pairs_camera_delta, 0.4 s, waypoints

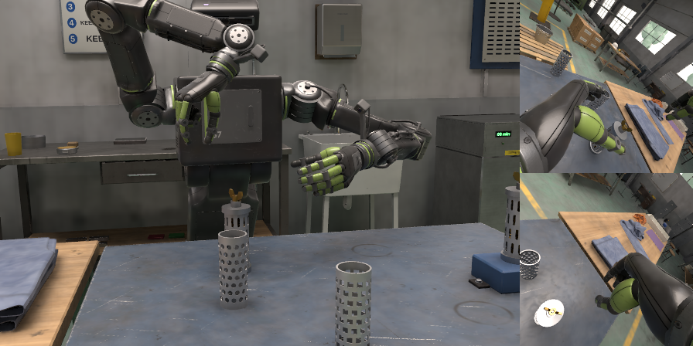R -124 -71 1050, -3 99 14, -80 6 -59, 17, tips 15 24 125, 15 70 126, 7 43 75, -10 40 66, -21 39 59. L 81 -8 1063, -97 22 -1, -5 -19 98, 96, tips 15 12 123, 21 -106 124, 4 -106 125, -13 -106 121, -28 -105 102. Base. Camera 394, -1 -98 -18

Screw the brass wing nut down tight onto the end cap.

R: position x=-2 y=+0 z=+0 rotation rx=+0.0 ry=+0.0 rz=-0.1 thumb thumb_x=+0 thumb_y=+0 thumb_z=+0 index index_x=+0 index_y=+0 index_z=+0 middle middle_x=+0 middle_y=+0 middle_z=-1 ring ring_x=+0 ring_y=+0 ring_z=+0 little little_x=+1 little_y=+0 little_z=+0 | L: position x=+0 y=+0 z=+0 rotation rx=+0.0 ry=+0.0 rz=-0.1 thumb thumb_x=+0 thumb_y=+0 thumb_z=+1 middle middle_x=+0 middle_y=+0 middle_z=+0 ring ring_x=+0 ring_y=+0 ring_z=+0 little little_x=+0 little_y=+0 little_z=+0 | base forward=+0 left=+0 turn_left=+0.0
